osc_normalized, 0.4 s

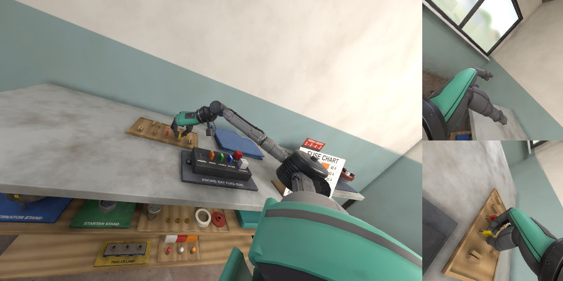R 588 -546 801, 30 -33 -90, 75 66 1, 6, tips 15 34 125, 24 55 126, 6 56 125, -10 41 66, -22 39 60. L 567 79 998, 77 -64 -2, -63 -75 -20, 96, tips 15 12 123, 24 -105 124, 6 -106 125, -10 -40 66, -21 -39 60. Base. Head -59 14. Camera 236 -80 1094, 35 -84 -42, -79 -51 35

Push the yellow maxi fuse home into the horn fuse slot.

[0.001, -0.002, 0.055, 0.000, 0.000, 0.000, 1.00, 0.035, 0.217, -0.139, -0.024, -0.108, -0.058, -0.004, -0.105, -0.064, 0.000, -0.001, -0.030, 0.005, 0.004, -0.020, 0.000, 0.000, 0.000, 0.000, 0.000, 0.000, -1.00, 0.000, 0.000, 0.000, 0.000, 0.000, 0.000, 0.000, 0.000, 0.000, 0.000, 0.000, 0.000, 0.000, 0.000, 0.000, 0.000, 0.000, 0.000, 0.000, 0.000]
